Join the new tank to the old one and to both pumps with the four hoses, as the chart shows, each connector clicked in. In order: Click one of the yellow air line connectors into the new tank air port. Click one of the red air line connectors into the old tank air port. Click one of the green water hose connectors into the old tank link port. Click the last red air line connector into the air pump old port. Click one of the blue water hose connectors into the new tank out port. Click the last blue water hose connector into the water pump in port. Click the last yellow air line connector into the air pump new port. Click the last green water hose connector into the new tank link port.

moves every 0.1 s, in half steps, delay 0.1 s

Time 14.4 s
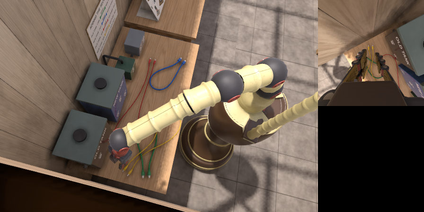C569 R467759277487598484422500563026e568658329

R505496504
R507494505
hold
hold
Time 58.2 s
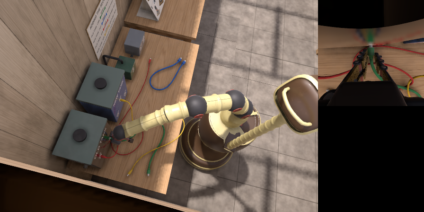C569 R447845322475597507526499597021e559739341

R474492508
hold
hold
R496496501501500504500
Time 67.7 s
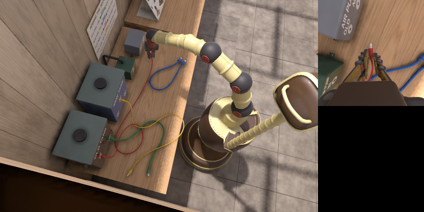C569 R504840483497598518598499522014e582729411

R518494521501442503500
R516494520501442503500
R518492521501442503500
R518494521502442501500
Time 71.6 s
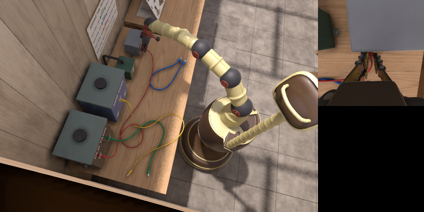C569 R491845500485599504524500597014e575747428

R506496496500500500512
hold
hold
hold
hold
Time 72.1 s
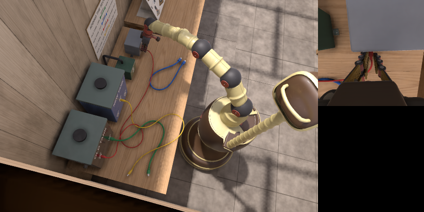C569 R491845500484599504524500597016e576746428

hold
hold
hold
R508486496
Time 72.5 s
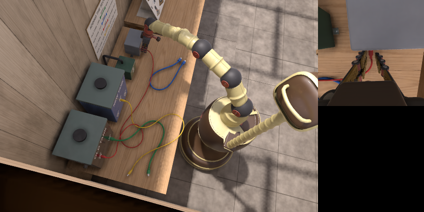C569 R491845500485599503524500597026e575747428

R523468493501500504500
R544446488503506510500
R565428482506514515500
R573436479507528517500
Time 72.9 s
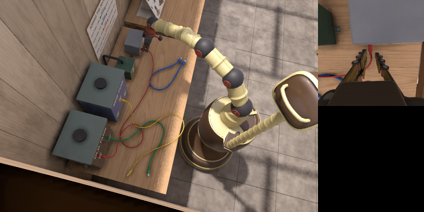C569 R496840500482598505525500597026e580739426

R570462482507542517500
R560488485507552515500
R555496487509556516500
R556494485512556515500
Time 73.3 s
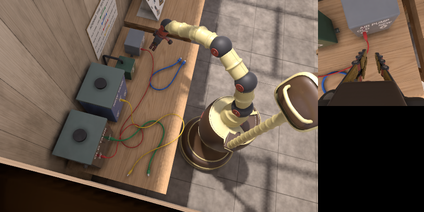C569 R510831496472595517550500586026e595723415

R558492484513556513500
R560492485512558508500
R560496485509558505500
R560498485508558503504
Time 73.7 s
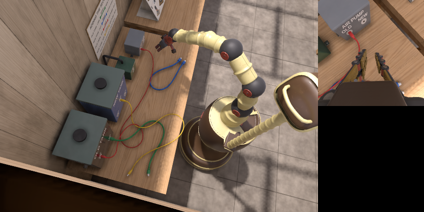C569 R522831494473589536581501559026e603715405

R561498487504560499500
R562498485499562497500
R562500485495560496500
R564504486491560497500
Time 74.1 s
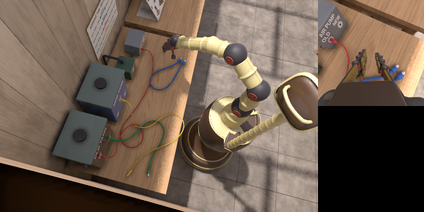C569 R534831491489588546598502520026e606714398

R562504485486560497500
R560504485484558499500
R560506485483558500500
R558506484482556504500
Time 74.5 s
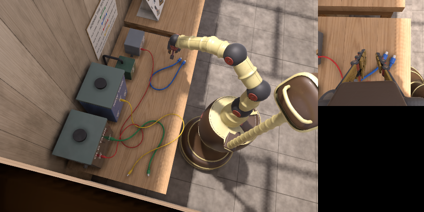C569 R546833488507592539598501478030e606715399

R554504485484552505500
R544502488488542504500
R529500491492528504500
R517498493495516502500
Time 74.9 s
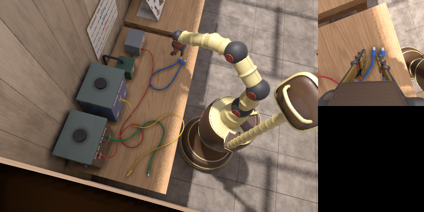C569 R557835485515596524583500445030e608715402

R510498495497510501500
hold
hold
hold
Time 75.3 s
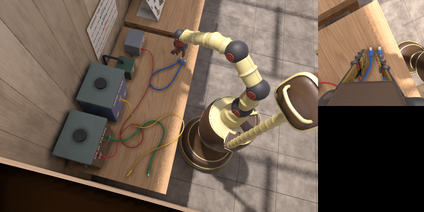C569 R560835484516597520578500438030e609715403

R498514495
R495534490
R492554487501498498500
R489560488
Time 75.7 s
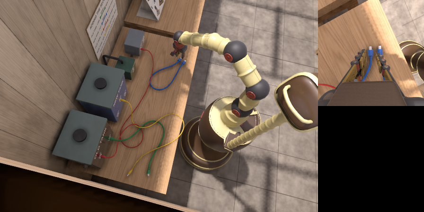C569 R559840483516597520578500438030e607716404

R493558489502498501500
R498548493
R501534496
R503526497
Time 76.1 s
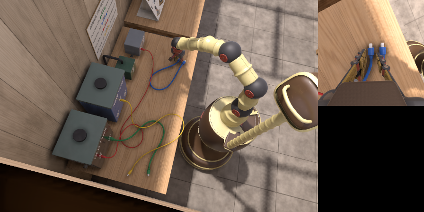C569 R557852482516596521579500439030e603721406

R501512498
hold
hold
R503498499500500500470
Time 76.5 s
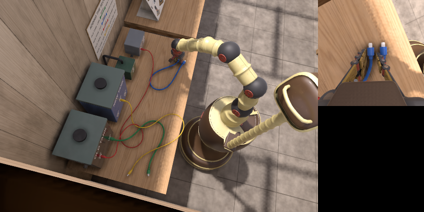C569 R557855482516596521579500439030e602723407

hold
hold
hold
hold
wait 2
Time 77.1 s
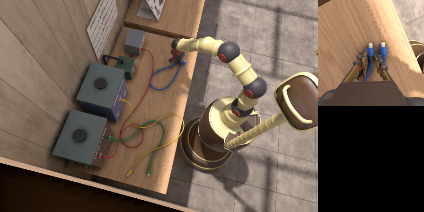C569 R558855482516596521579500439022e602723407

hold
hold
hold
hold
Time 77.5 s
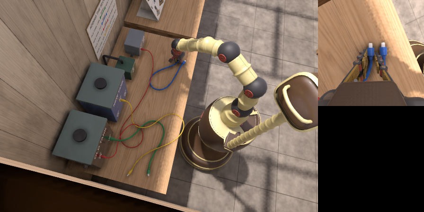C569 R558855482516596521579500439021e602723407

hold
R501474498500496500500
R499448497500488500500
R489420488503476499500
R477414469505466498500
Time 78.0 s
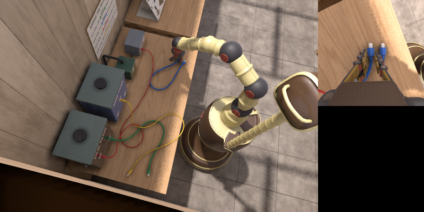C569 R557849482515596522583500444021e604720406

R452434443510456495500
R433466420513450492500
R423488406515446493500
R419490404516444497500
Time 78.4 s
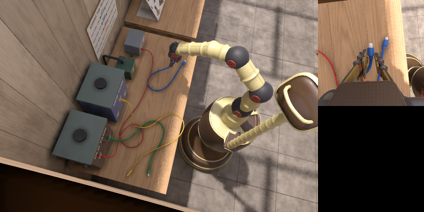C569 R546838469510593534596500473021e607713394

R421492403515444501500
R421492403512444502500
R421494403508442503500
R419496402504442501500
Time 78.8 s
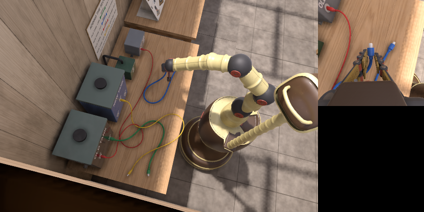C569 R529837449494589546599499513021e608712382

R421498403499444502500
R419498402496444501500
R419498402492442499500
R419500402489442496500
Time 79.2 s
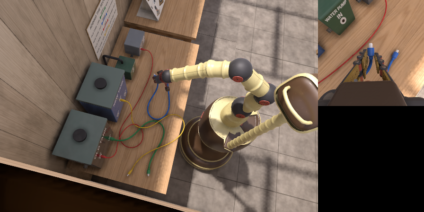C569 R512836428477589540586499551021e607710375

R421500403487442494500
R421502403486444491500
R421504409489446490500
R424508421489448490500
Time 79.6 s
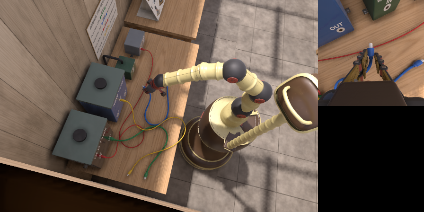C569 R495837407470593523558499581021e599709373

R430520451491454489500
R437530480491462490500
R453530501493474491500
R470520509495484496500
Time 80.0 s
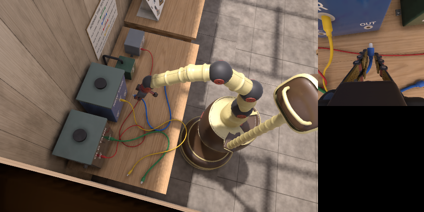C569 R481842398474596509531499595021e585714374

R484510509498492499500
R494504506500496500500
R499500504500498500500
R499498502
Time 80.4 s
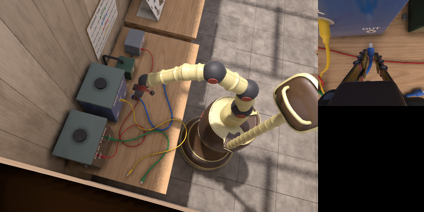C569 R477845399475597507525500597021e579718376

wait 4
R504496501
R503496503
hold
hold
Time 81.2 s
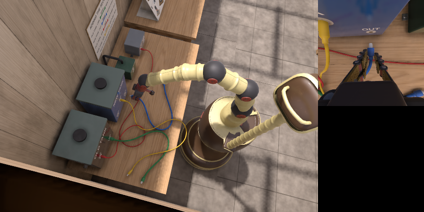C569 R477845399475597507525500597021e579718377

hold
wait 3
R487494506500498500500
R473494512499496497500
R468496514
